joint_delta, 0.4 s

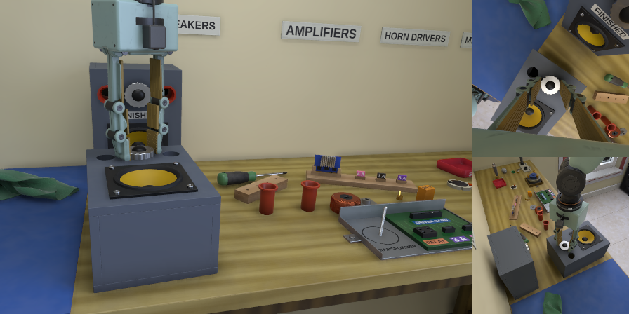R joints 34 34 120 0 26 115, 565 -367 156, 0 0 -100, 51 -86 0, 53. Torso joints 157. Camera -162 -335 369, 91 -27 -31, -27 -96 5

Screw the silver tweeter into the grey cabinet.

R501501500501499577498
